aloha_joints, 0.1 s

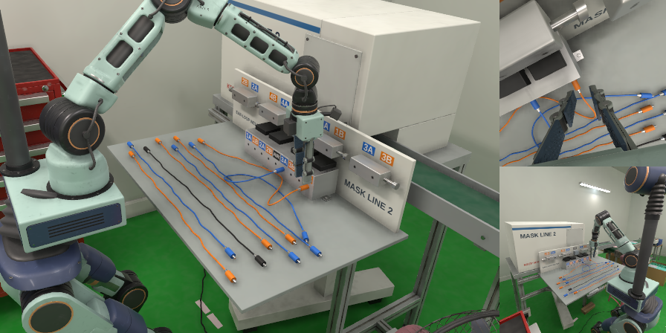R joints -13 42 -45 91 36 56 -33, 569 -160 94, 9 -2 -100, -17 -99 0, 30. Torso joints 295. Base. Camera -151 -991 696, 48 73 -48, 85 -53 5
[-0.233, 0.736, -0.779, 1.591, 0.630, 0.977, -0.568, 0.22, 0.295, 0.000, 0.000, 0.000]

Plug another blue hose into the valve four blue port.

[-0.226, 0.736, -0.821, 1.607, 0.643, 0.982, -0.454, 0.22, 0.295, 0.000, 0.000, 0.000]
